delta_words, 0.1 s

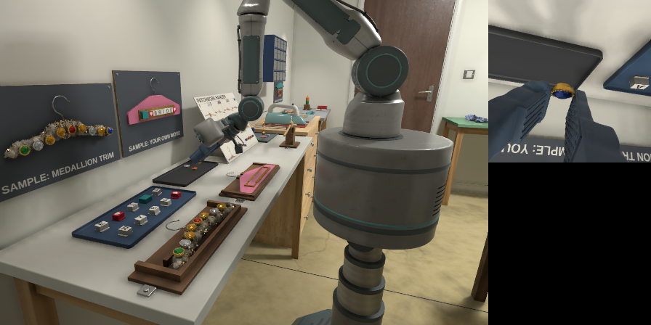R -158 260 917, -73 68 10, -27 -15 -95, 19. Base. Camera 350, 0 29 96, 100 0 0

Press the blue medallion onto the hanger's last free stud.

R right 13 up 2 near 43 ccw 11 close 19 B500500500
